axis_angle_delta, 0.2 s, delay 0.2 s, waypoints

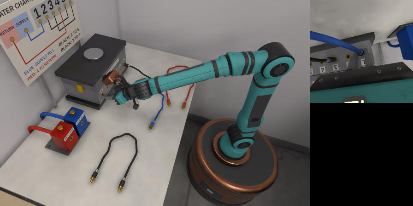R 855 -114 72, 76 -34 -55, 41 91 0, 18. Camera 741 577 821, -12 -64 -76, -99 11 6

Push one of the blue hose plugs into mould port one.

position: 2.1 -0.9 0.1; rotation: 0.12 0.75 0.65 0.9; gripper: 0.0
